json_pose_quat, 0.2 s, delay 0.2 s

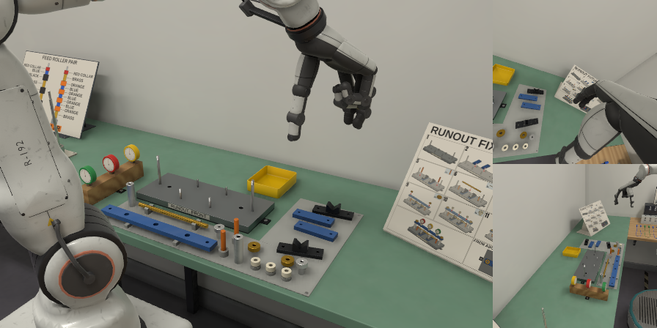R 484 -210 353, -1 1 -100, 89 -46 -1, 124, tips 21 -7 177, 33 138 178, 9 138 178, -14 57 94, -31 56 85. Base. Camera -307 -487 651, 79 45 -42, 49 -87 0
{"arm": {"position": [0.484, -0.210, 0.353], "rotation": [0.006, -0.855, -0.518, 0.002], "gripper": 0.124, "thumb": [0.021, -0.007, 0.177], "index": [0.033, 0.138, 0.178], "middle": [0.009, 0.138, 0.178], "ring": [-0.014, 0.057, 0.094], "little": [-0.031, 0.056, 0.085]}, "base": [0.000, 0.000, 0.000]}

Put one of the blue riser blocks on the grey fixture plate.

{"arm": {"position": [0.553, -0.181, 0.353], "rotation": [-0.001, -0.923, -0.385, 0.000], "gripper": 0.109, "thumb": [0.021, 0.005, 0.179], "index": [0.033, 0.132, 0.179], "middle": [0.009, 0.132, 0.178], "ring": [-0.014, 0.058, 0.091], "little": [-0.030, 0.056, 0.081]}}
